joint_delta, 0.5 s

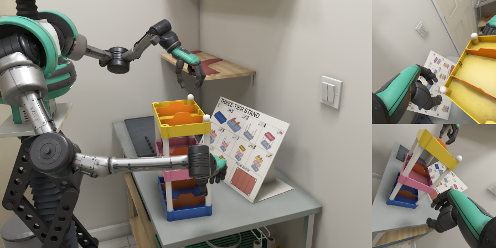R joints 20 39 -4 70 91 -81 -82, 481 -322 185, 11 29 -95, 35 89 31, 29, tips 15 25 124, 21 69 125, 4 69 125, -12 70 122, -28 72 109. L joints 57 32 -49 109 48 -86 31, 496 55 383, 1 -1 -100, -90 43 -1, 35, tips 15 -22 124, 24 -72 126, 6 -72 125, -10 -41 64, -22 -40 58. Torso joints 433. Base. Camera 321 -1188 694, 12 93 -34, 99 -14 -4

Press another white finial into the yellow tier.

R500501500501500499501501t500500500i500500500m500500500r500500500l500500500 L486568553569468470654501t500501500i500500500m500500500r500501502l500500500 T499 B500500500
